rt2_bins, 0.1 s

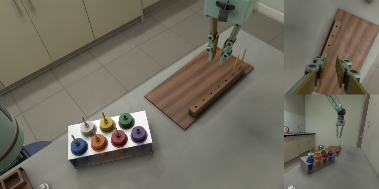R 763 -594 1027, -2 1 -100, -17 98 1, 24. Base. Camera 174 -884 1633, 39 48 -79, 70 -71 -9

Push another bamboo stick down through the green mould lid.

0 146 124 126 128 128 128 220 128 128 128
